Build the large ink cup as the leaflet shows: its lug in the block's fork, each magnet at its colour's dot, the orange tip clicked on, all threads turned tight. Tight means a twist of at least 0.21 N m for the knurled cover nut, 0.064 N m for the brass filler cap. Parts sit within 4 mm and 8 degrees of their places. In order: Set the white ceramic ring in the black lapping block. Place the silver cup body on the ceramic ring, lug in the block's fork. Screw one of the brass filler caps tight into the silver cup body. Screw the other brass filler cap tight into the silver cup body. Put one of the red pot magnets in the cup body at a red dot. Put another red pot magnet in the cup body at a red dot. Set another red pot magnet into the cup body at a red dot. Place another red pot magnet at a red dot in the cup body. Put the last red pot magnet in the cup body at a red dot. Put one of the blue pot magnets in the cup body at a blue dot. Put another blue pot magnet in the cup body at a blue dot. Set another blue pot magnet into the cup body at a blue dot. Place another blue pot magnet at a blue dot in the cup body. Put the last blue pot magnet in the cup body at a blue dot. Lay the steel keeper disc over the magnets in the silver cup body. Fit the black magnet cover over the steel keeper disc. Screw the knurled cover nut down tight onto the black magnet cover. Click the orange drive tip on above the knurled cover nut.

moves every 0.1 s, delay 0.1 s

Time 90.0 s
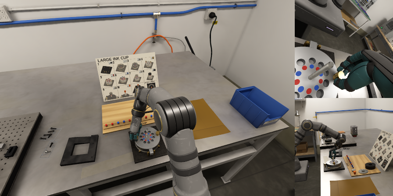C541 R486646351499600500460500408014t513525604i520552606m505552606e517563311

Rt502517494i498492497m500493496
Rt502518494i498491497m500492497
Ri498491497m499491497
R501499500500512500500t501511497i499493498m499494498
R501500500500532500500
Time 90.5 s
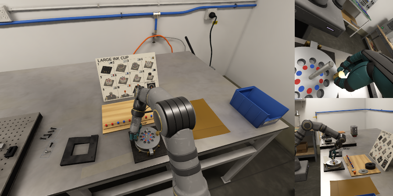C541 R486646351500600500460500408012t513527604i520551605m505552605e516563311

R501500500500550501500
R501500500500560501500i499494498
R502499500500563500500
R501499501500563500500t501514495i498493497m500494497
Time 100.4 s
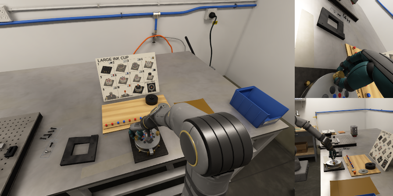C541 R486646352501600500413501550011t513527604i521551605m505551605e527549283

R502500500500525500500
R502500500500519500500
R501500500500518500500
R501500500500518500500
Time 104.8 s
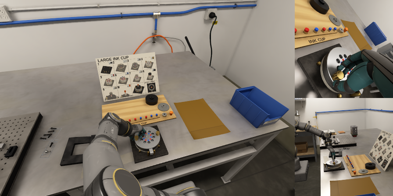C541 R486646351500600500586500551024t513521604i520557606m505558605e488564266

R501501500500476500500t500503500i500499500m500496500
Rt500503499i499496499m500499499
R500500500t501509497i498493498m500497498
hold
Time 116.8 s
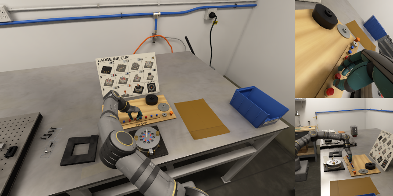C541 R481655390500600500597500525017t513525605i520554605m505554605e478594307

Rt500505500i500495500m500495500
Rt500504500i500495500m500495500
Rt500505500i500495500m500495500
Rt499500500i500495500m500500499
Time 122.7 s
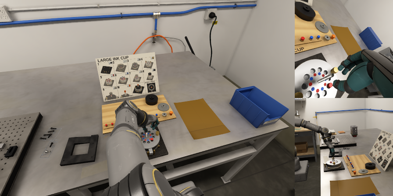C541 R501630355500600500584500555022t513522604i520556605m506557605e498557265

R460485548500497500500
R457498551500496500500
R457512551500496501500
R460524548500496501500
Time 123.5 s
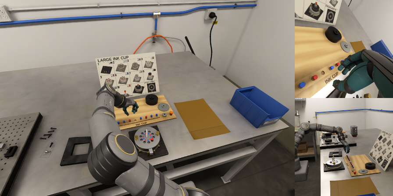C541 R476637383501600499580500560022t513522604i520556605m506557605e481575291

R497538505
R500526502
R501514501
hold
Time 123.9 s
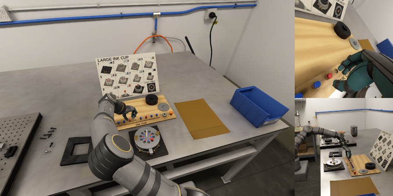C541 R474650386500600500580500561022t513522604i520556605m506557605e478581295

hold
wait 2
R499502502
R498505504
R497509505
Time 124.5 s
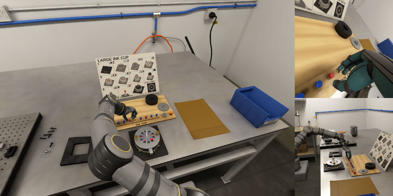C541 R474651386500600500579500561022t513522604i520556605m506557605e478582295

R498511506t500502500i500497500m500498500
R498511504t500504500i500495500m500495500
R499509503i500495500
R500506501t500503500i500494500m500495500
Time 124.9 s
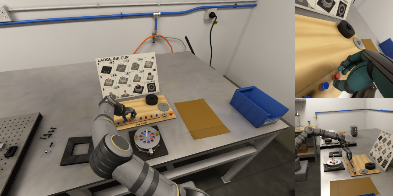C541 R473654387500600500580500561020t513523604i520555605m506556605e477585297

Rt500503500i500494500m500495500
Ri500494500m500495500
Rt500503501i499494500m500495500
Rt500503501i499494500m500495500
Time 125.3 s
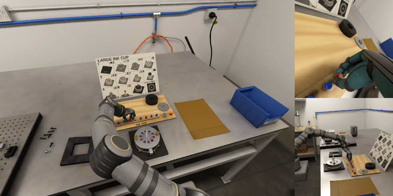C541 R473656388500600500579500561008t513527604i521547606m506549605e477586298

Rt500502499i499498499m499499499
Rt500506497i499497498m499498498
Rt501508497i499498498m499497498
Rt501506498i500500499m500499499
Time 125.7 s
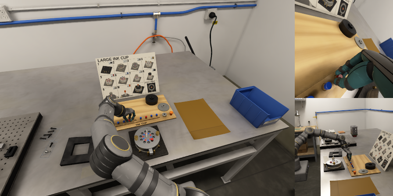C541 R473656388500600500579500561006t513527604i520543606m505547605e477586298

R501498500i500501499
R501494500i500501499
R501487499t501505499i500500499
R504476497499499500500
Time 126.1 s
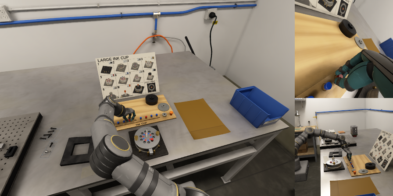C541 R473656388500600500579500561005t512528604i520543606m505547605e477586298

R509467492
R522468479500497500500e512465475
R535475466500495500500
R545484455500493500500t501506498i500500499m500498499
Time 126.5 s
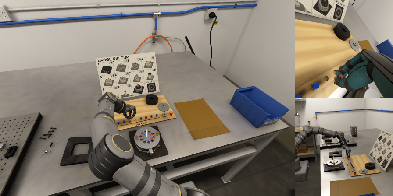C541 R476646385500600500579500562005t512528604i520543606m505547605e479579293

R548490452500493500500t501507498i500500499m500497499
R544495456499494499500i500500499
R537499463499495499500i500500499
R525505476i500500499
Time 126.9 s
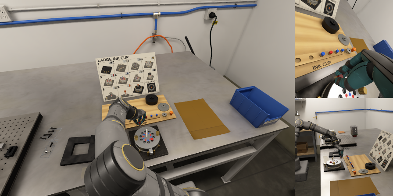C541 R491641369499600501573500568004t512528604i520543606m505547605e487564278

R513509488i500500499
R505508497
Rt501504498i500501499m500498499
R501501500i500502499
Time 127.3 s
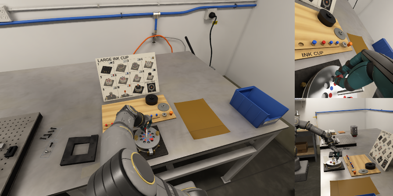C541 R497643363500600500571500570004t512528604i520542606m505547605e490562273

Rt501505499
Ri500500499
R501500501
R500502502
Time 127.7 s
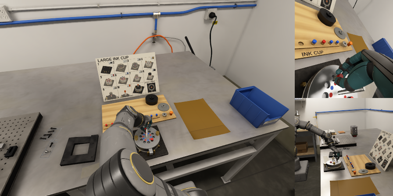C541 R497644363500600500571500570005t513528604i520545605m506547605e490562273

R500504504
R500506503i499498499
R500507502
R500507501
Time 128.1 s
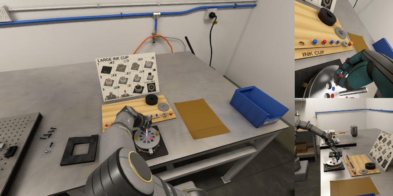C541 R497645364500600500571500570005t513529604i520545605m506548605e489562274

R501507501t501503499
Rt500501500i500499500m500499500
Rt500499500i500501500m500501500
Rt500499500m500502500
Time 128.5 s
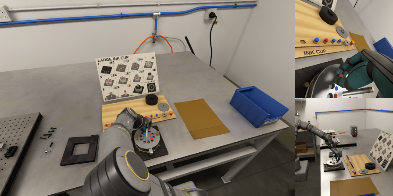C541 R497647364501600500571500570005t513528604i520545605m506548605e488563275

Rt500498500i500502500m500502500
Rt500498500i500503500m500503500
Rt500497500i500504500m500503500
Rt500498500i500507500m500503500
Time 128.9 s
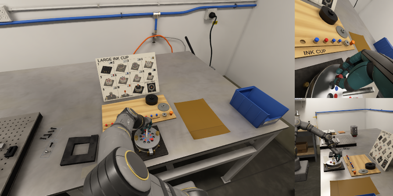C541 R497647364500600500571500570010t513526604i520547605m506550605e488563275

Rt501500500
Rt500501500
Ri500501500m500501500
hold
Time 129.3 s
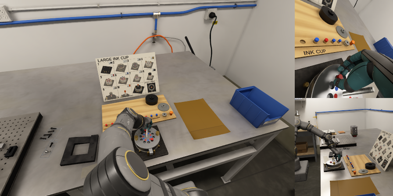C541 R497647364500600500571500570016t513525604i520553605m506553605e488563275

hold
R500494501
R501488504500498500500t500497500i500503500m500503500e509493501
R502487519500490501500
R505491538500481501500t500497500
R507494557500472500500
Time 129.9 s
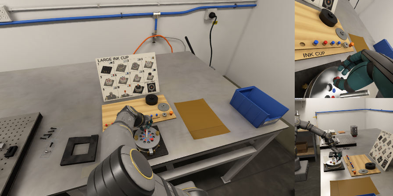C541 R497644366500600500569500573019t513524604i520556605m506556605e491562276

R508498566500467500500
R507505562501469500500
R507514551501475501500
R504519532501484501500e506510531
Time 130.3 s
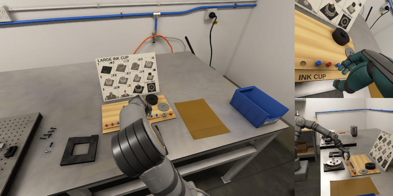C541 R499644386501600499540501592022t513522604i520557605m506557605e497561292

R502519516e498510517
R501513505e494507506
Re497503502
hold
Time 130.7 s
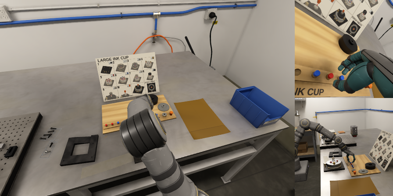C541 R500650394500600499527501596022t513522604i520557605m506557605e498564300

hold
R500500500
hold
R498502501
R496505501
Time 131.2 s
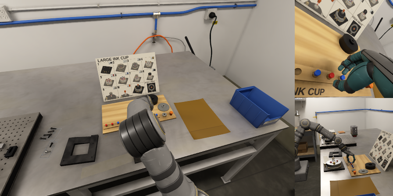C541 R500651394500600500526500596022t513522604i520557605m506557605e497564300

R494509502
R494512502t500502500i500497500m500497500e490509503
R496512502t500505500i500495500m500495500
R498510501i500495500m500495500
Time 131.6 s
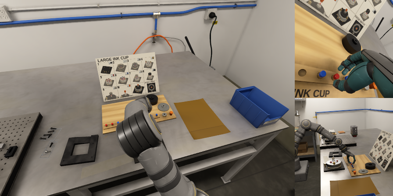C541 R498654394500600500527500596019t513523604i520555605m506555605e495566301

Rt500504500i500495500m500495500
Rt500503500i500495500m500495500
Rt500503500i500495500m500495500
Rt500504500i500494500m500494500
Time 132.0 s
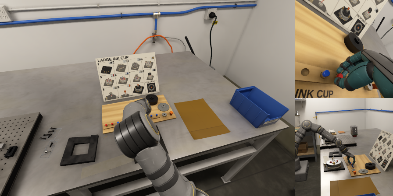C541 R497656394500600500526500596010t513528604i520550605m506550606e494568302

Rt500499500i500494500m500500499
Rt500502500i500498500m499498499
Rt500506498i499499499m499496498
Rt501507498
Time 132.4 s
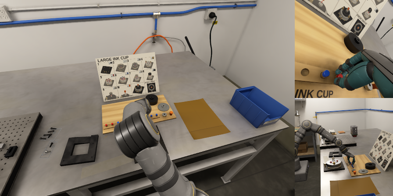C541 R497656394500600500526500596006t513528605i521545606m505548606e494568302

Rt501508498i499498499m500495499
R501499500t500506498
R501494500i499496499m500495498
R501488498500499500500
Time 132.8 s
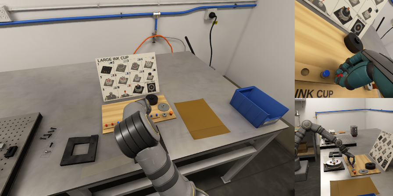C541 R497656394500600500526500596005t513529604i520546606m505547606e494568302

R503479490500495500500
R506473478500490500500
R511470461500483500500
R514472449500478500500
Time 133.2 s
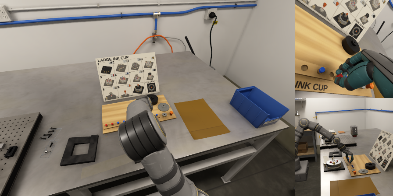C541 R498648390500600500519500598005t513529604i520545606m505547606e498563297

R513478449500479500500t500508498
R511484457499482500500t500509498m500495498
R509488465499485500500
R508491467498486500500i499497498
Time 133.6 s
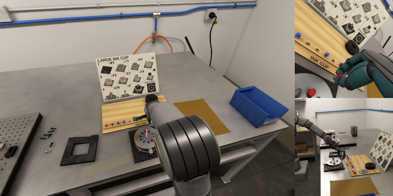C541 R503641373500600501495499600004t513529604i520545606m506547606e515551284

R509498466498486500500m499494497
R510505467499486500500
R507510475500489500500
R503513486
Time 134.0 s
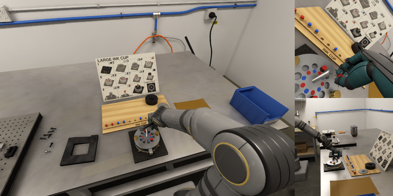C541 R505640362500600500478500598004t512529605i520545605m505547606e539549279

R501511495500497499500t500506498i500498500m500496498
R500507499
hold
Rm500495498
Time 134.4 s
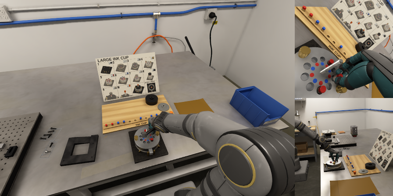C541 R506644359500600500475500597005t512529604i520545606m505547606e540549278

hold
hold
R500501502
R500504503
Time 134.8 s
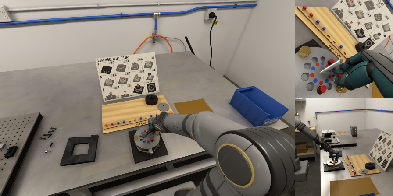C541 R506644359500600500474500597005t512529604i520545606m505547606e540549278

R499506503
R500507502
R500506501
R501506500t500505498m500496498
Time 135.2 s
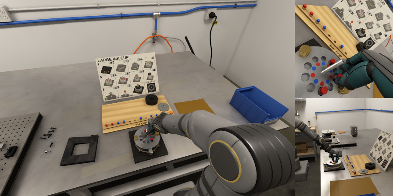C541 R506646360500600500474500597005t512529604i520545606m505547606e537549279

R500504500t500502499i500499499m500498499
Rt500499500i500501500m500501500
Rt500499500i500502500
Rt500499500i500502500m500502500
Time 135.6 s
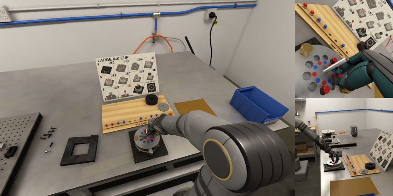C541 R506647360501600500474500597007t512528604i520546605m506548606e535549280

Rt500498500i500503500m500502500
Rt500496500i500505500m500505500
Ri500507500m500505499
Rt500499500i500505500
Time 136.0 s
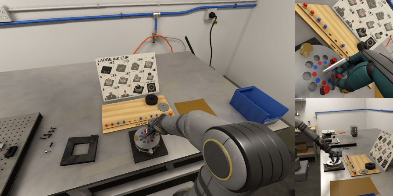C541 R506647360501600500474500597013t512525604i520550605m506552606e535549280

Rm500501499
hold
hold
R500494501
R502487502t500498500i500503500m500503500
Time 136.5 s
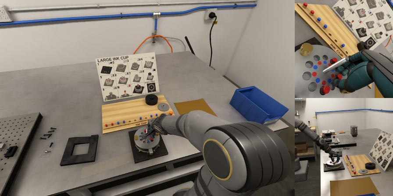C541 R506647360500600500474500597017t512524604i520554605m506554605e535549280

R510476507
R516471513
R507478520
R490490525
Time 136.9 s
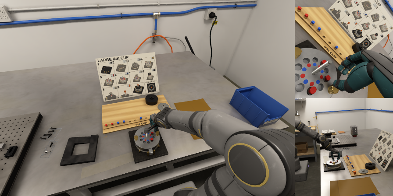C541 R509639363500600500475500597021t512523604i520556605m506557605e544550278

R473500524
R462503518
R458504512501499500500e480503523
R452505509e491507529
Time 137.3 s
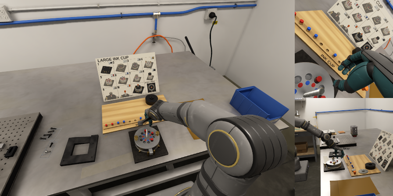C541 R500639370501600499474501597022t512523604i520557605m506557605e539550285

R444508510
R435510511
R428512512
R426512512500499501500
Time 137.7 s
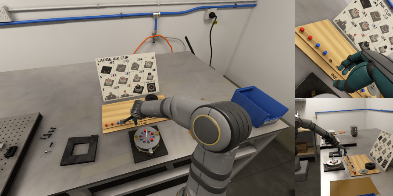C541 R480642373501600500474501597022t512522604i520557605m506557605e535553297

R425512512
R428511511501498501500
R434510510
R445510508
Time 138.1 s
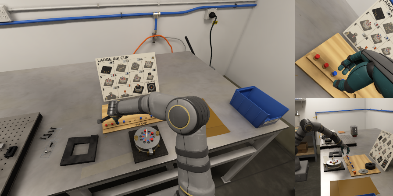C541 R457645377500600499473501596022t512522604i520557605m506557605e525563313

R465512505
R483512502
R495508500
hold
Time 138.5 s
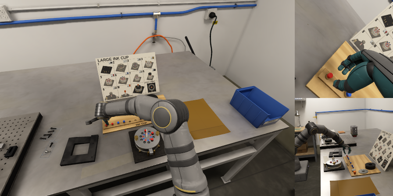C541 R443650379500600500472500596022t512522604i520557605m506557605e516571319

hold
hold
R499502500
R497504499
R494509498
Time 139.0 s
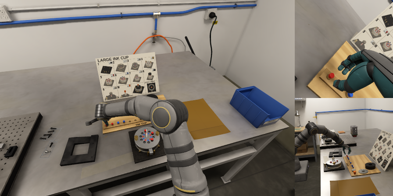C541 R442651379500600500472500596022t512522604i520557605m506557605e515571320

R494511498t501503500i500497500m500498500e495508506
R496511499t501506500i500495500m500495500
R498509500i500495500
R500505500500500500500t500505500i500495500m500495500
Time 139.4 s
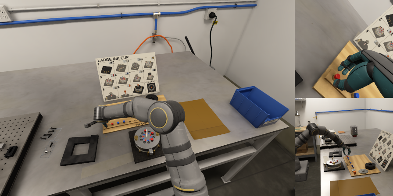C541 R440655378500600500472500596017t513525604i520554605m506555605e514574321

Rt500504500i500495500m500495500
Rt500504500i500495500m500495500
Rt500501500i500494500m500497500
Rt500499500i500494500m500501500
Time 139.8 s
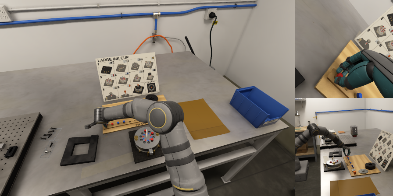C541 R440656378500600500472500596007t513529605i520548606m506550606e513574322

Rt500503499i499499499m500498499
Rt501509497i499499498m499496498
Ri499500499
Rt501507498i499499499
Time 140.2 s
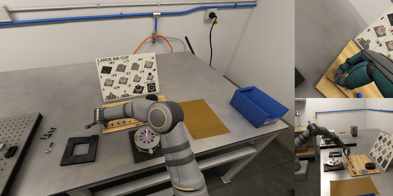C541 R440656378500600500472500596005t513530605i520546605m506549605e513574322

Ri499497500
R501493500t500505499i499497499
R503486499
R514478495
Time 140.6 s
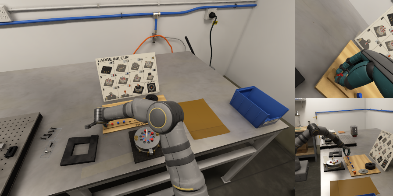C541 R440656378500600500472500596004t513531604i520546606m505549605e513574321

R528474488
R546475480500499500500
R559478474t500507498
R567480470m500496499
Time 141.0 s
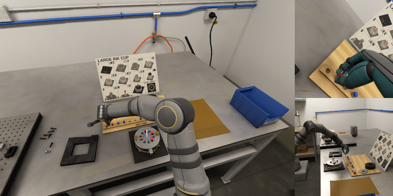C541 R448648375500600501472499596005t513530605i520546605m505549605e520566315

R567482469499499499500t500508497i499497499m500495498
R554487475
R539492483
R527495489i500496499
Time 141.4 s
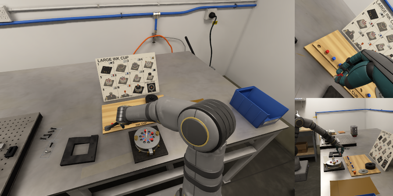C541 R470641365499600501470499595004t513531604i520546605m505549605e529552295

R523495491
R522495490t499505499i500498499m500496498
R522496490499500499500
R525499489
